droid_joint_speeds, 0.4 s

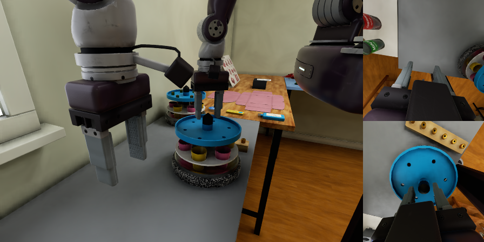R joints -34 28 36 96 1 20 90, 357 13 181, 0 0 -100, -83 -55 0, 48. L joints 25 31 20 108 0 20 -26, 384 340 211, 0 0 -100, -1 -100 0, 55. Torso joints 866. Base. Camera 209 515 370, 39 -84 -38, -91 -42 -1

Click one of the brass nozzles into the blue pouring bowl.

[0.41, -0.27, -0.07, 0.17, -0.02, 0.18, -0.79, 0.60, 0.00, 0.01, 0.00, -0.01, 0.00, 0.01, 0.00, 0.42, 0.000, 0.000, 0.000, 0.000]
